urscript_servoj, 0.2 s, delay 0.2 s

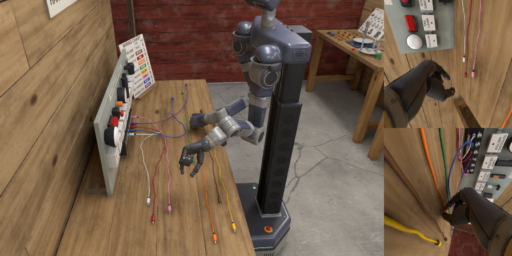R joints 53 -23 -92 85 -83 -84 28, 344 -85 833, 2 -77 -64, 100 1 1, 0, tips 15 37 124, 17 60 126, 6 44 69, -10 40 61, -21 40 55. L joints 17 6 33 114 25 -67 -93, 420 490 972, 32 69 -65, -91 42 0, 13, tips 15 -27 124, 15 -66 126, 6 -43 74, -10 -40 66, -21 -39 60. Torso joints 635. Base. Camera 459 1411 1733, -5 -85 -52, -100 6 0
servoj([0.9307, -0.4009, -1.6113, 1.4774, -1.4469, -1.4671, 0.4934]) # right
rq_move(254) # right
set_thumb([0.015, 0.037, 0.124]) # right
set_index([0.017, 0.060, 0.126]) # right
set_middle([0.006, 0.044, 0.069]) # right
set_ring([-0.010, 0.040, 0.061]) # right
set_little([-0.021, 0.040, 0.055]) # right
servoj([0.2892, 0.1059, 0.5833, 1.9860, 0.4411, -1.1661, -1.6180]) # left
rq_move(221) # left
set_thumb([0.015, -0.027, 0.124]) # left
set_index([0.015, -0.066, 0.126]) # left
set_middle([0.006, -0.043, 0.074]) # left
set_ring([-0.010, -0.040, 0.066]) # left
set_little([-0.021, -0.039, 0.060]) # left
set_torso([0.635])
set_base([0.000, 0.000, 0.0000])

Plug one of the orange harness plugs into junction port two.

servoj([0.9268, -0.4103, -1.6126, 1.5095, -1.4433, -1.4779, 0.4601]) # right
rq_move(255) # right
set_thumb([0.017, 0.053, 0.118]) # right
set_index([0.019, 0.041, 0.119]) # right
set_middle([0.006, 0.044, 0.064]) # right
set_ring([-0.010, 0.042, 0.057]) # right
set_little([-0.021, 0.041, 0.052]) # right
servoj([0.2895, 0.1066, 0.5835, 1.9868, 0.4411, -1.1675, -1.6180]) # left
set_thumb([0.015, -0.028, 0.124]) # left
set_middle([0.006, -0.043, 0.075]) # left
set_base([0.000, 0.000, 0.0001])
